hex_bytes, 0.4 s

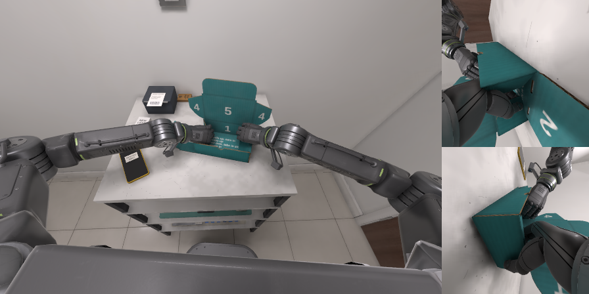R 101 465 381, 10 76 64, -97 -5 22, 30, tips 12 17 105, 18 63 105, 3 57 104, -10 59 102, -23 60 92. L -57 487 414, 13 63 76, -97 -8 23, 0, tips 14 -36 103, 15 -47 105, 4 -43 106, -10 -40 101, -23 -41 91. Base. Camera 1356, 0 81 59, 100 0 0

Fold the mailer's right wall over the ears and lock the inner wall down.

800804800800800800BEE7F87AF81780380880480282280A800800800800800800801804801800800800FFF800800800800800800800800800800800800800800800800800800
